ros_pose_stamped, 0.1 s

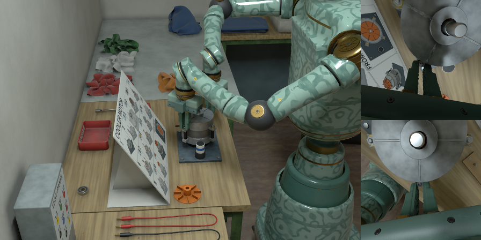R 437 -34 115, -1 1 -100, 84 -54 -1, 9. L 541 73 115, 2 -1 -100, -84 54 -2, 9. Base. Camera 635 1354 946, -5 -84 -53, -100 7 -1
right_pose: {position: {x: 0.4369, y: -0.0337, z: 0.1151}, orientation: {x: -0.878, y: -0.479, z: 0.002, w: 0.005}}
right_gripper: {position: 0.0092}
left_pose: {position: {x: 0.5408, y: 0.0725, z: 0.1152}, orientation: {x: -0.478, y: 0.878, z: -0.007, w: 0.005}}
left_gripper: {position: 0.0092}
base: {forward: 0.0000, left: 0.0000, turn_left: 0.000}

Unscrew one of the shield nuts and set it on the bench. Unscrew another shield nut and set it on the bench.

right_pose: {position: {x: 0.4394, y: -0.0338, z: 0.1156}, orientation: {x: -0.800, y: -0.600, z: 0.003, w: 0.005}}
right_gripper: {position: 0.0063}
left_pose: {position: {x: 0.5394, y: 0.0736, z: 0.1157}, orientation: {x: -0.603, y: 0.798, z: -0.006, w: 0.006}}
left_gripper: {position: 0.0064}
base: {forward: 0.0000, left: 0.0002, turn_left: 0.000}
